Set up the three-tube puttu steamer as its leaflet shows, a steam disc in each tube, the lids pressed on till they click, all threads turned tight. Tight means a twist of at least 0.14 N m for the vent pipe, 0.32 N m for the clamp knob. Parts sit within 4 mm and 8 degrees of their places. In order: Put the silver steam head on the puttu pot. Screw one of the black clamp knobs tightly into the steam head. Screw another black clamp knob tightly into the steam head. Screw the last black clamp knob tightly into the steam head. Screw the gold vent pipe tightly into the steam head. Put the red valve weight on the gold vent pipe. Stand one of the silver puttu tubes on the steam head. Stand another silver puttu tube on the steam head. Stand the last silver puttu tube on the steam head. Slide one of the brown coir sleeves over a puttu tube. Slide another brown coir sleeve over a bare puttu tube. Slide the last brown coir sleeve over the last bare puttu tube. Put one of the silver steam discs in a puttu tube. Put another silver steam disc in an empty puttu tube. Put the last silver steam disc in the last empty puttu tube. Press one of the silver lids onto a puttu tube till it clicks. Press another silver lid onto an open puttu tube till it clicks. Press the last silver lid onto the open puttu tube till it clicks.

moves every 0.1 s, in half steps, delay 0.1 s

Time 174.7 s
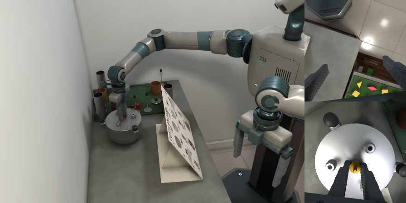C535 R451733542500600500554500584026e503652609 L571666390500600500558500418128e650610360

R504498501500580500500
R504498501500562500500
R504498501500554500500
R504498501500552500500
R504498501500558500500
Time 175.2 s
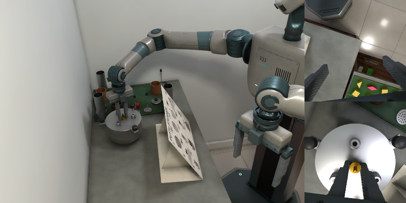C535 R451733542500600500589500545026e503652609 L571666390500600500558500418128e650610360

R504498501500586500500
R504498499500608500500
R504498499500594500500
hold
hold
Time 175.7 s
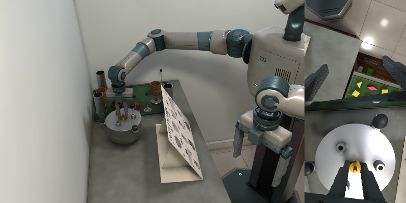C535 R451733542500600500599500489026e503653609 L571666390500600500558500418128e650610360

hold
hold
hold
R503498501500454500511
R503498501500406500500e496494493
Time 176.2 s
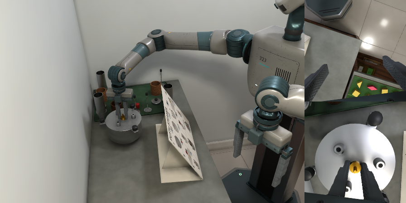C535 R451733542500600500599500484026e503653609 L571666390500600500558500418128e650610360

R502498499500366500500
R502496499500350500500
R502496499500344500500
R502498499500342500500
R502498499500342500500
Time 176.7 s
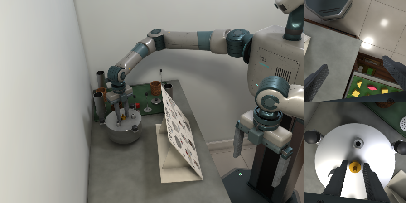C535 R451733542500600500574500567037e503652608 L571666390500600500558500418128e650610360

R502498499500344500500e496496493
R502498499500344500500
R502496499500344500500
R502496499498342501500
R502496499498342501500
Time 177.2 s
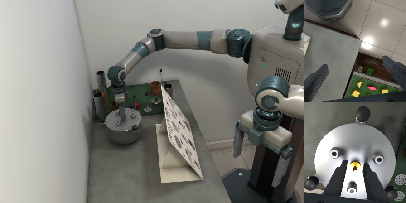C535 R451733542500600501477500597037e503652608 L571666390500600500558500418128e650610360

R502498499500342500500
R502498499500342500500e496494493
R504498499500344500500
R502496499500344500500
R504496501500344500500
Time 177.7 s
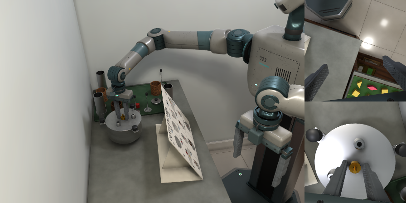C535 R451733541500600500404500527037e503651608 L571666390500600500558500418128e650610360

R503496501500342500500
R504498501500342500500
R504498501500342500500
R504498501500344500500e496498493
R502498499500344500500
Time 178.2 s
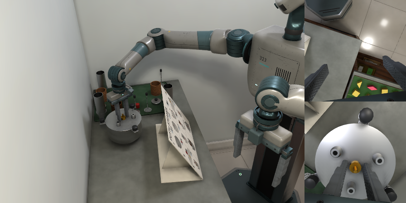C535 R451733542500600500430500428037e503651609 L571666390500600500558500418128e650610360

R502498499500344500500
R502498499500342500500
R503496501500348500463e496496493
R503496501500418500500
R503496501500512500500
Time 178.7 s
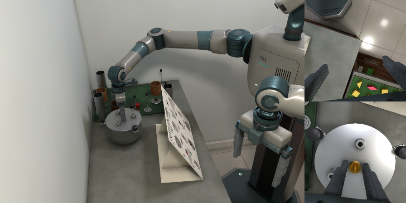C535 R452733542500600500527500404025e503651608 L571666390500600500558500418128e650610360

R502496499500594500500
R502496499502638499500
R502496499502652499500
R502496499502656499500e495498491
R502496499501656502500
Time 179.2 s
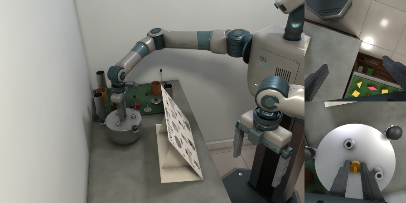C535 R452733541501600500465500406025e503651608 L571666390500600500558500418128e650610360

R502496499503658501500
R502496499502658499500
R503496501500658500500
R503496501500656500500
R503496501500656500500
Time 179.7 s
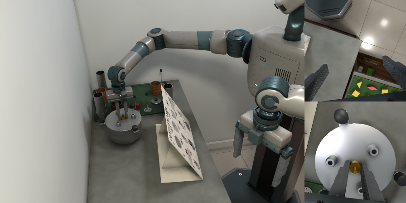C535 R451733541500600500401500486025e503651608 L571666390500600500558500418128e650610360

R503496501500658500500e496498493
R503496501500658500500
R503496501502658499500
R503496501502658499500
R503496501502658499500
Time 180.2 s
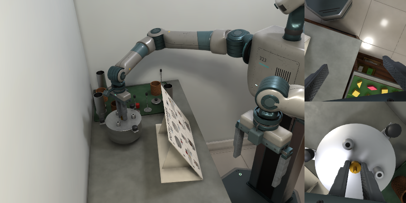C535 R451733541500600500440500580025e503651608 L571666390500600500558500418128e650610360

R503496501500656500500
R503496501500656500500
R503496501500656500500e499502496
R503496501502658499500
R504496501502658499500
